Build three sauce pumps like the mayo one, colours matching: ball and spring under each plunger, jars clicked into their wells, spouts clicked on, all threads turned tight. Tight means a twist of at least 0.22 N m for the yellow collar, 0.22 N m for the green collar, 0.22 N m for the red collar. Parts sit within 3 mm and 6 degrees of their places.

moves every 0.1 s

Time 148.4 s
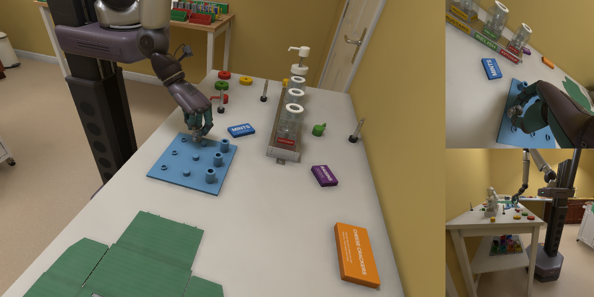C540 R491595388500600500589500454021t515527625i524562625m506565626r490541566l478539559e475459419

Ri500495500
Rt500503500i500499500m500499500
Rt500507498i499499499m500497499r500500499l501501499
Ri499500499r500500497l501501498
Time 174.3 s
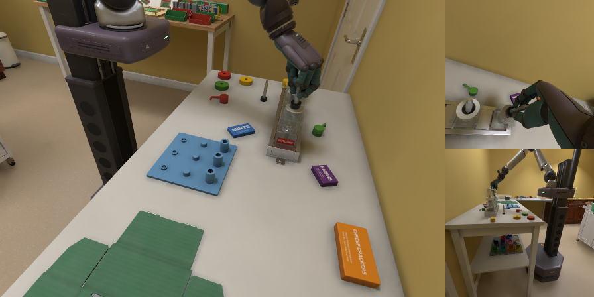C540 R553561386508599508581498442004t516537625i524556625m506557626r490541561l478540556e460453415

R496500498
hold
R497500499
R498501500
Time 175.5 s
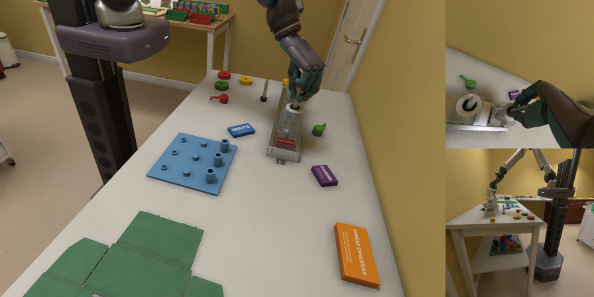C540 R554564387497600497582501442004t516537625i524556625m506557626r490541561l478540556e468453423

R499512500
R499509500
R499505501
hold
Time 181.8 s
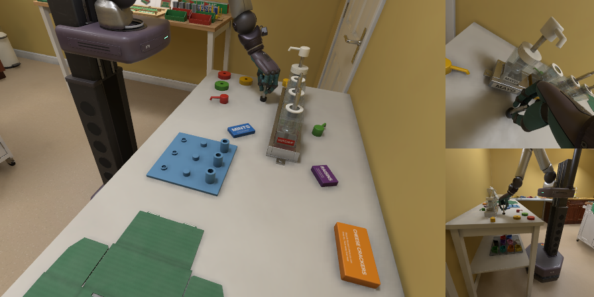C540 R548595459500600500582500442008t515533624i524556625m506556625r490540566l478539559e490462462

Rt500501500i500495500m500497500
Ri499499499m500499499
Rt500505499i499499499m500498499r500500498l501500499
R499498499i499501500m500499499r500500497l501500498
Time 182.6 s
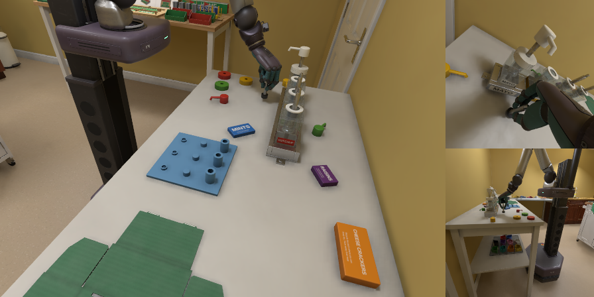C540 R548591458500600500582500442005t515534624i524554625m507554626r490540562l479540557e486459461

R515440478
R518435474
R520433471
R521435469e468482471
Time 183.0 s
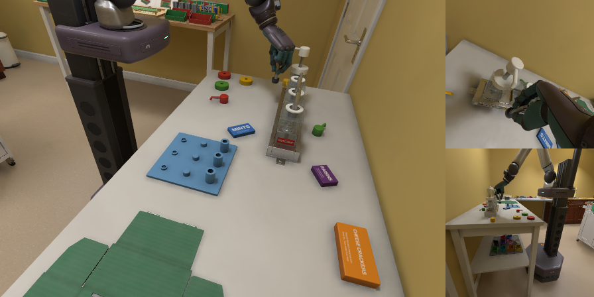C540 R554570451500600500581500442005t515534624i524554625m507554626r490541561l479540555e475450454

R525444463e479490470
R529458457t500505499i499499500r500500499
R527480461
R521498469
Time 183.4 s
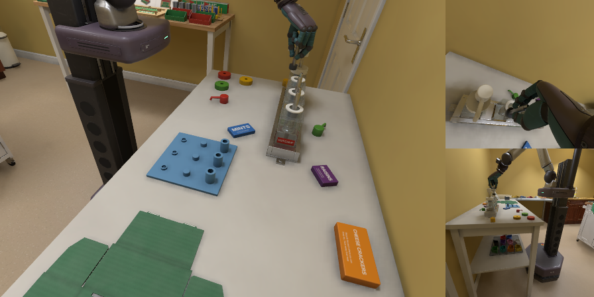C540 R563556440500600500581500442005t515534624i524554625m507554626r490541561l479540555e471448445

R512509482
R505511491
R500508497
hold
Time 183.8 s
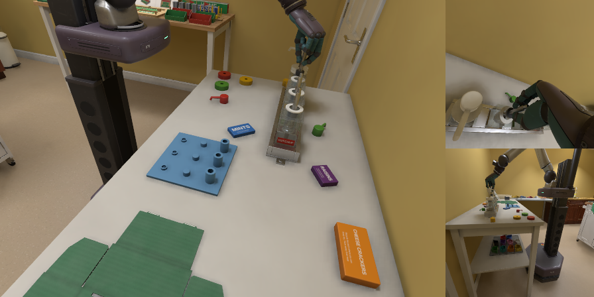C540 R567558435500600500582500442005t515534625i524554626m507554626r490541561l479540555e474450443

hold
hold
R500502498502500504500
R502505497505500507500
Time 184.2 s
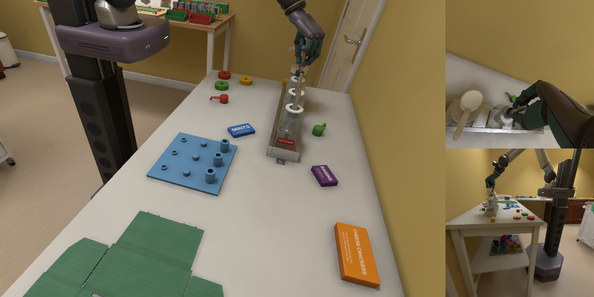C540 R567559435499600501582501442005t515534625i524554626m507554626r490541561l479540555e475451443

R503507495508500510500
R503508496508500511500
R502505496506499508500
R501502498
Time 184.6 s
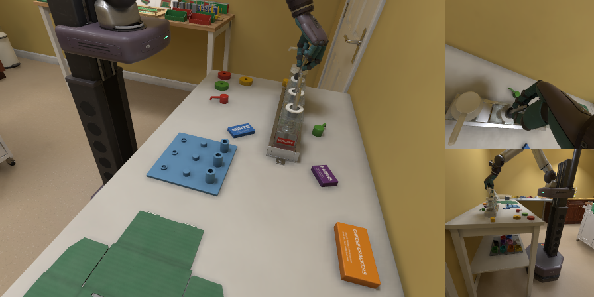C540 R568561434489599507581513442005t515534625i524554626m507554626r490541561l479540555e478455436

R501500498
R502499498
hold
R500500498
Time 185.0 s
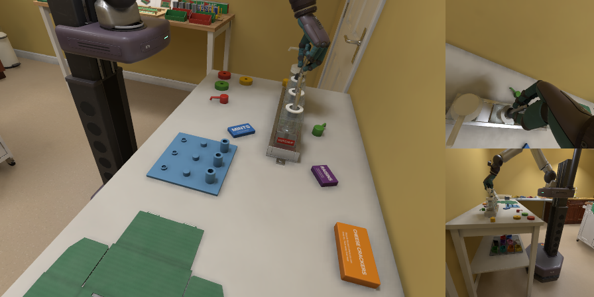C540 R569561433486599509581516443005t515534625i524554626m507554626r490541561l479540555e479456434

R499502499
R498503499
R496503501497501496500
R494503503494501492500
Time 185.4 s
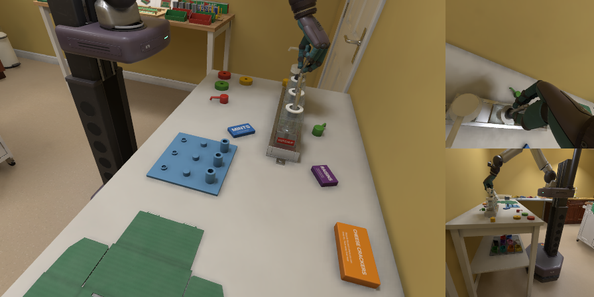C540 R569562433487599508581515443005t515534625i524554626m507554626r490541561l479540555e479456435

R492502505492500489500
R492503506491500489500
R494507505494500492500
R497511503
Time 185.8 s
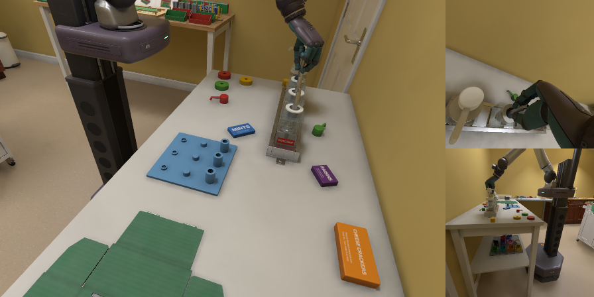C540 R567563434498600501582502442005t515534625i524554626m507554626r490541561l479540555e478452445

R499513501499500498500e508505505
R498512499
R498508499
hold
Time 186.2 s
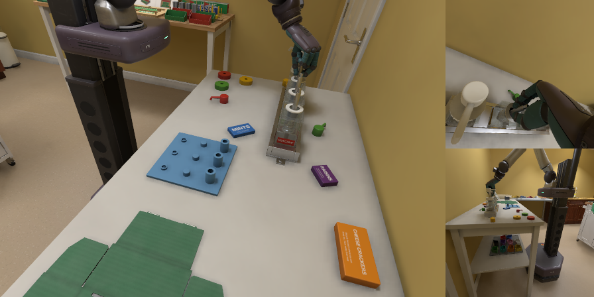C540 R567568434500600499582499442005t515534625i524554626m507554626r490541561l479540555e480454446

hold
hold
Rt500503499
R499497499t500501500i500499500m500499500
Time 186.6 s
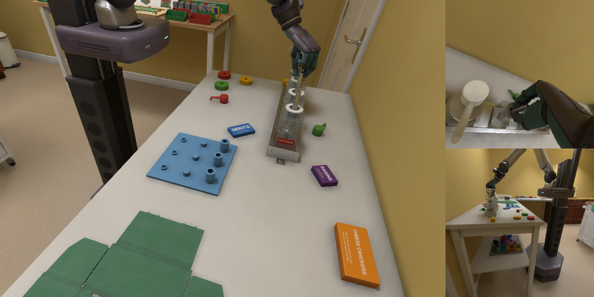C540 R567568434500600499582499442005t515534625i524554626m507554626r490541561l479540555e480454446

R499490500t500499500i500501500m500501500
R499480500t500497500i500504500m500503500
R498466500t500495500i500506500m500505500
R497456502500497500500t500485499i500519499m500519499r500500502l500500502
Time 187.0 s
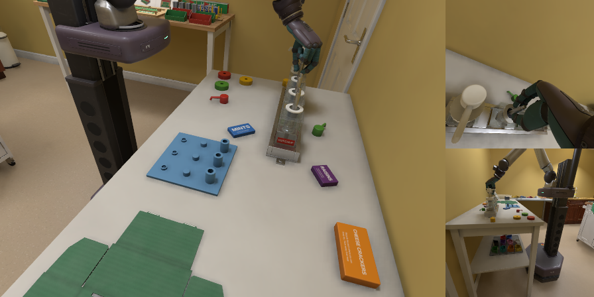C540 R567565434500600499582499442009t515532625i524556626m507556626r490541561l479540555e477452445

R491455514500487500500t500475500i500526500m500527500r500499503l500499503
R484461528500475500500t500477500i500527500m500527500
R477471543500462500500m500517500r500500502l501499502
R472479553500453501500r500500502
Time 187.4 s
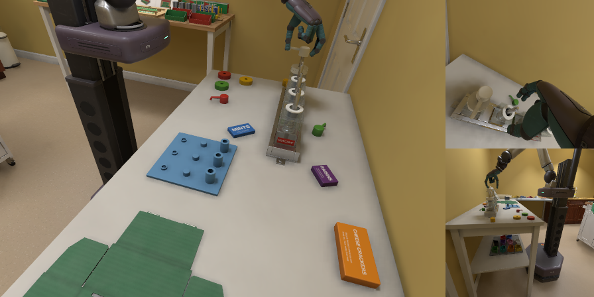C540 R564551440500600499590499456062t515508625i524585626m507585626r490540563l478539558e466446442

R469488559500447501500r500500502e469497459
R468496562500445501500l500500501e479508446
R469508560501447500500r500500501
R472519557502450500500
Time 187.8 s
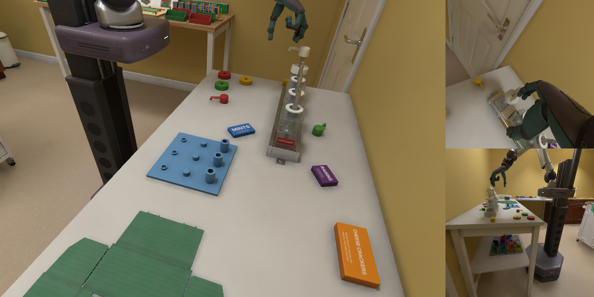C540 R553549461499600498598501519069t515505625i524589626m507589626r490540566l479539559e459446428

R474532552502454499500
R476542547502458500500
R476549545502460500500
R477551544501462500500
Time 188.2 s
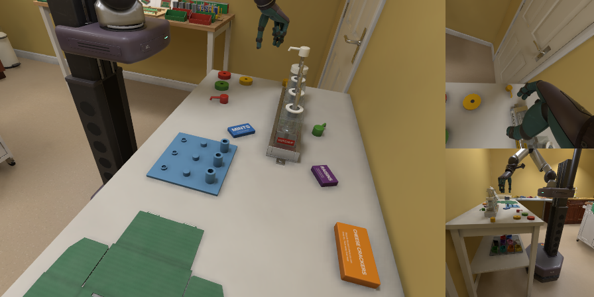C540 R545561476500600499578501563069t515505625i524589626m507589626r490540566l479539560e468459411

R477552544501462500500
R477552543501462500500
R478551542501463500500e544576479
R480549539501466500500e540573487
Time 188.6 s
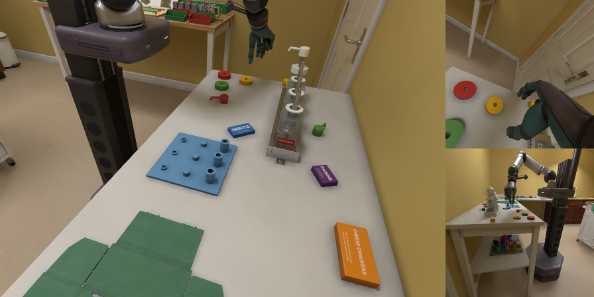C540 R538576488500600499549501587069t515505625i524589626m507589626r490540566l479539560e483481403

R484544529501475500500e532559496
R489537519500484500500e523543501
R494528509500492500500e514526502
R496519503e508516502
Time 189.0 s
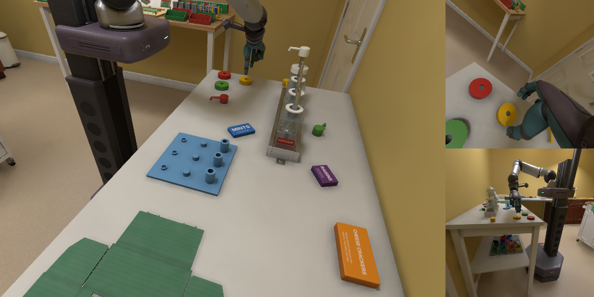C540 R533591498500600500523500597069t515505625i524589626m507589626r490540566l479539560e492497402

R498511500
hold
hold
hold
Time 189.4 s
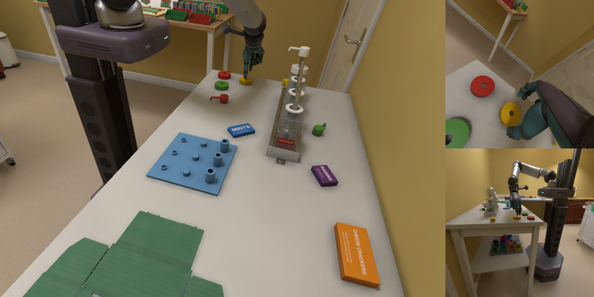C540 R533594498500600500522500598069t515505625i524589626m507589626r490540566l479539560e492499403

R499499500
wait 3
R499499500
hold
hold
R499505499500500499500
R499512498
R499520498
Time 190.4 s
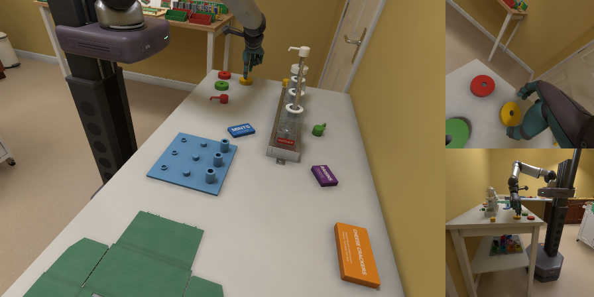C540 R533595498500600500522500598069t515505625i524589626m507589626r490540566l479539560e493499403

R499523499
R499520500
R498515500
hold
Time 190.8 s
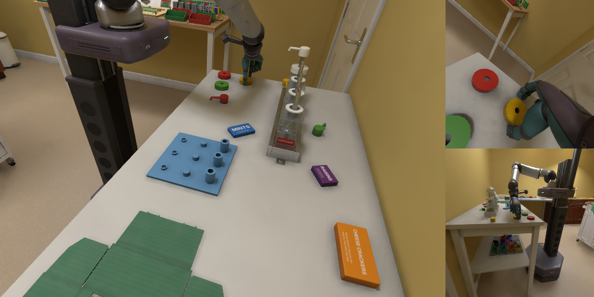C540 R533601497500600500522500598069t515505625i524589626m507589626r490540566l479539560e495503404

hold
hold
hold
Rt500504500i500496500m500495500
hold
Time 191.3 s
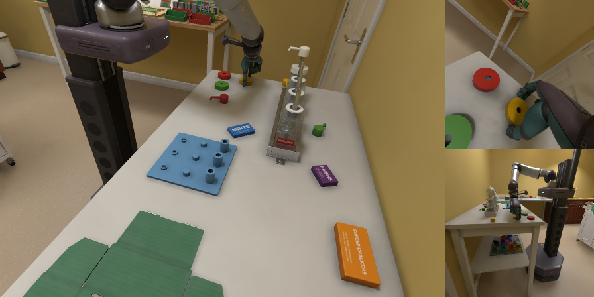C540 R533603497500600500522500598068t515505625i524588626m507588626r490540566l479539560e495503404

Rm500495500
Rt500504500i500496500m500495500
Ri500496500m500494500
Rt500503500i500496500m500494500
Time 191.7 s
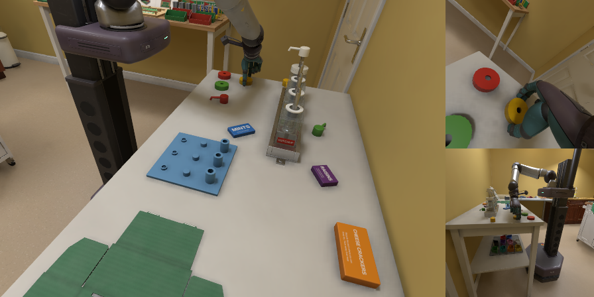C540 R533603497500600500522500598058t515509625i524584626m507582626r490540566l479539560e495503404

Rt500504500i500495500m500494500
Rt500499500i500495500m500499500
Ri500495500
Ri500494500
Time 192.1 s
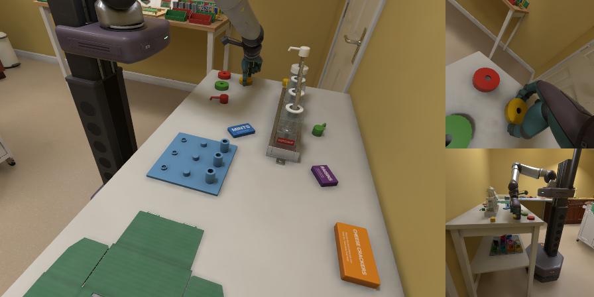C540 R533603497500600500522500598054t515509625i524578626m507579626r490540566l479539560e495503404

Rt500502500i500499500m500498499
Rt500508500i500499500m500496499r500500499l500500499
Rt501513499i499497499m499494498r500500497l501500497
Rt501513499i499495499
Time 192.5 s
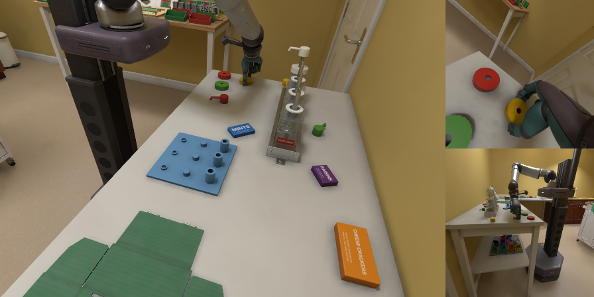C540 R533603497500600500522500598051t515511625i524577626m506577625r490540564l479539558e495503404

Rt501513499i499493499m500493499r500500497
Rm500492499r500500497l501500497
Rt500512499
Rr500500497
Rr500500497l500500498
